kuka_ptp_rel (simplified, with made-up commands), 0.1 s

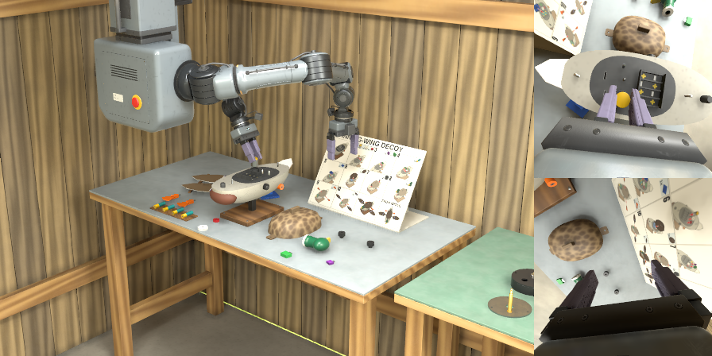R joints 104 50 -119 81 -74 12 -137, 539 -400 1053, -1 0 -100, 98 -21 -1, 94. L joints 84 18 -104 102 -45 -5 -99, 411 -94 1003, 1 -50 -86, -100 -1 0, 25. Torso joints 766. Base. Camera -1668 -2050 1941, 70 64 -34, 67 -74 -1

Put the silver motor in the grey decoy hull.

L: PTP_REL {A1 -0.15, A2 -0.25, A3 -0.16, A4 -0.35, A5 0.16, A6 0.18, A7 -0.56}
L: GRIP(0.0)
